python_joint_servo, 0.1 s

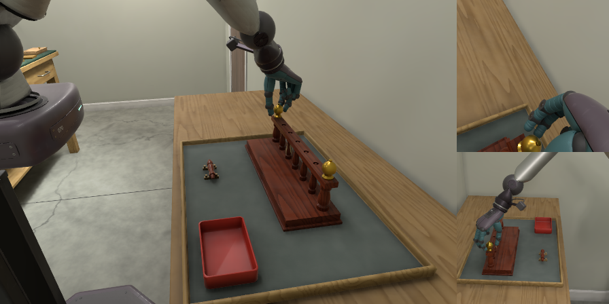R joints 7 48 22 89 11 14 -41, 637 151 989, -1 0 -100, 81 58 -1, 36, tips 15 21 124, 24 72 125, 6 72 125, -10 40 64, -21 39 59. Torso joints 782. Base. Camera 393 -568 1265, 13 87 -48, 99 -16 -2
arm.servo_j([0.118, 0.829, 0.380, 1.552, 0.188, 0.245, -0.720])
arm.gripper.move(0.036)
arm.move_thumb(0.015, 0.021, 0.124)
arm.move_index(0.024, 0.072, 0.125)
arm.move_middle(0.006, 0.072, 0.125)
arm.move_ring(-0.010, 0.040, 0.064)
arm.move_little(-0.021, 0.039, 0.059)
torso.move(0.782)
base.move(0.000, 0.000, 0.000)

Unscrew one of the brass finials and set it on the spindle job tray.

arm.servo_j([-0.291, 0.759, -0.083, 1.619, 0.318, 0.126, -0.272])
arm.move_index(0.024, 0.073, 0.125)
arm.move_middle(0.007, 0.072, 0.125)
arm.move_ring(-0.010, 0.040, 0.066)
